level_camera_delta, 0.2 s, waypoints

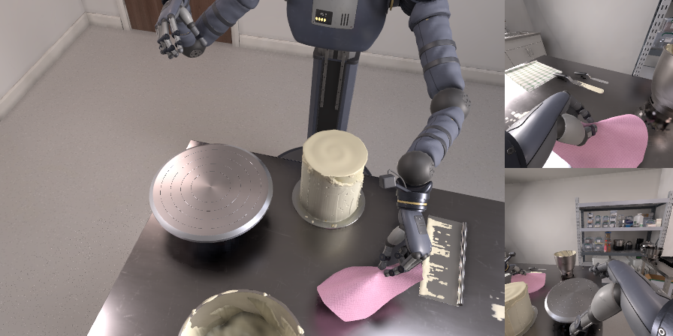R -179 694 1013, 48 67 -57, -44 -38 -82, 96, tips 15 -12 123, 21 106 124, 4 106 125, -13 107 122, -28 104 102. L 256 904 488, -51 82 -27, -47 0 88, 0, tips 16 -38 124, 16 -55 125, 6 -45 63, -10 -43 56, -22 -42 51. Camera 1034, -2 76 65, 100 3 0

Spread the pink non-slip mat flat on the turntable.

R500500500 L481433509500500500500t499494498i500506498m500500499r500500500l501501501
